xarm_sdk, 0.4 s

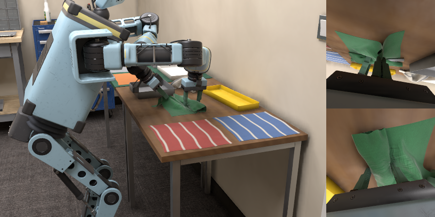R 524 -29 800, -6 13 -99, -100 -7 5, 57. L 406 11 834, 64 -1 -77, 0 100 -1, 2. Base. Camera -106 -1612 1381, 28 90 -34, 95 -30 -1
right.set_servo_cartesian([523.6, -29.4, 800.3, 177.3, 7.6, -86.5])
right.set_gripper_position(442)
left.set_servo_cartesian([406.3, 11.4, 834.4, -179.3, 40.1, -179.6])
left.set_gripper_position(14)
base.move(0.0, 0.0, 0.0)

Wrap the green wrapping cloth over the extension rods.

right.set_servo_cartesian([520.7, -27.1, 819.9, 179.1, 5.3, -85.8])
right.set_gripper_position(551)
left.set_servo_cartesian([393.6, 12.3, 812.7, -179.9, 39.8, -179.9])
left.set_gripper_position(0)
